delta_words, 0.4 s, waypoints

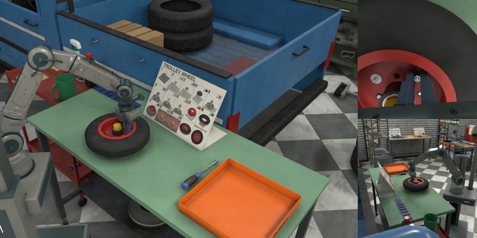R -224 986 1329, 0 100 0, 75 0 -66, 9. Base. Camera 1939, 1 57 82, 100 -1 0

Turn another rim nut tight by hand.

R near 1 cw 12 open 15 B500500500
